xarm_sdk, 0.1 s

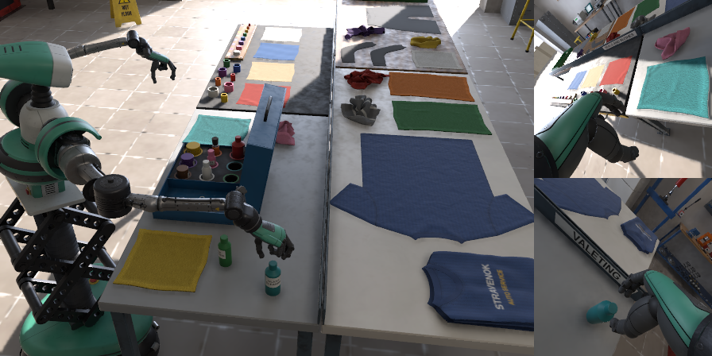R 388 -786 956, 0 0 -100, 82 -57 0, 47, tips 15 16 125, 24 79 125, 6 79 125, -10 40 66, -22 39 59. L 633 312 1040, 0 0 -100, -99 11 0, 66, tips 15 -6 125, 23 -88 126, 6 -87 126, -10 -40 66, -22 -39 59. Base. Camera -284 -1634 2002, 50 64 -58, 79 -61 0
right.set_servo_cartesian([388.3, -785.8, 955.8, -179.8, 0.2, 55.1])
right.set_gripper_position(419)
right.move_thumb(14.9, 16.3, 124.7)
right.move_index(24.0, 78.5, 125.2)
right.move_middle(6.1, 78.8, 125.2)
right.move_ring(-10.2, 40.3, 66.0)
right.move_little(-21.7, 38.7, 59.3)
left.set_servo_cartesian([632.9, 311.7, 1040.4, 179.9, -0.2, -96.4])
left.set_gripper_position(589)
left.move_thumb(15.2, -5.8, 124.6)
left.move_index(23.4, -87.6, 125.8)
left.move_middle(6.2, -87.0, 125.7)
left.move_ring(-9.7, -40.3, 65.8)
left.move_little(-21.6, -39.2, 59.4)
base.move(0.0, 0.0, 0.0)

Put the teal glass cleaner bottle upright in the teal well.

right.set_servo_cartesian([388.4, -785.9, 938.4, -179.8, 0.1, 55.2])
right.set_gripper_position(404)
right.move_thumb(14.9, 15.3, 124.7)
right.move_index(23.0, 78.5, 125.2)
right.move_middle(6.1, 77.2, 125.2)
right.move_ring(-10.3, 40.4, 65.4)
right.move_little(-21.6, 38.6, 58.9)
left.set_servo_cartesian([633.1, 311.8, 1040.2, 179.9, -0.2, -96.4])
left.set_gripper_position(590)
left.move_thumb(14.7, -5.8, 124.6)
left.move_index(23.4, -87.8, 125.8)
left.move_middle(6.1, -87.2, 125.8)
left.move_ring(-9.7, -40.2, 65.9)
left.move_little(-21.4, -39.4, 59.1)
base.move(-0.1, -0.1, 0.0)
